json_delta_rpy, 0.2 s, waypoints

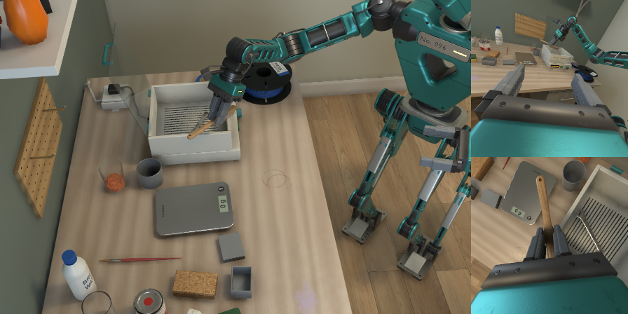R 620 -408 948, 50 -3 -86, -7 -100 0, 20. L 409 129 1015, 40 -91 -7, -91 -41 8, 94. Camera 1413 407 2006, -49 -46 -73, -66 75 -3

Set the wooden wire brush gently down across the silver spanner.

{"right": {"position": {"x": -13.4, "y": -89.9, "z": -13.0}, "rotation": {"roll": 0.0, "pitch": 0.4, "yaw": -17.5}, "grip": 0.00}, "left": {"position": {"x": 0.1, "y": 0.0, "z": 0.1}}}
